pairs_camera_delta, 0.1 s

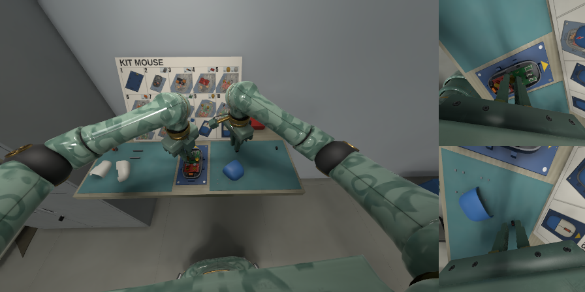R 62 -4 565, 0 63 77, -50 -67 55, 16. L -119 37 531, 0 63 78, 60 -62 50, 12. Base. Head -6 51. Camera 487, 0 -63 -77

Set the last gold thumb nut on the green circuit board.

R: position x=+0 y=+0 z=+0 | L: position x=+0 y=+1 z=+2 grip=-5 | base forward=+0 left=+0 turn_left=+0.0
